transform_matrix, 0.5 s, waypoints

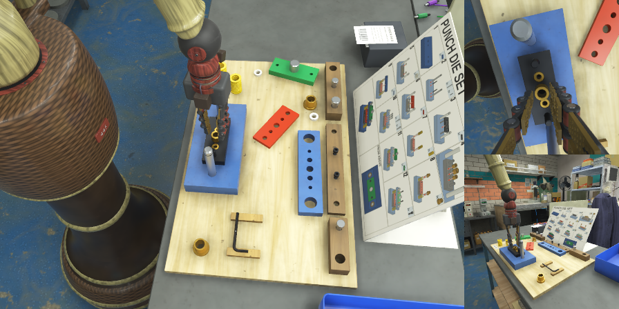R 464 82 970, 1 0 -100, 100 0 1, 26. Base. Camera 713 -472 1774, -19 51 -84, 96 28 -5
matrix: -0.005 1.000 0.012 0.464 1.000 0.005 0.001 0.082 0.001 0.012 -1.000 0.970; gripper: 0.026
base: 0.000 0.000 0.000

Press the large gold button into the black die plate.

matrix: -0.004 1.000 0.005 0.464 1.000 0.004 0.005 0.082 0.005 0.005 -1.000 0.964; gripper: 0.015
base: 0.001 0.000 0.000
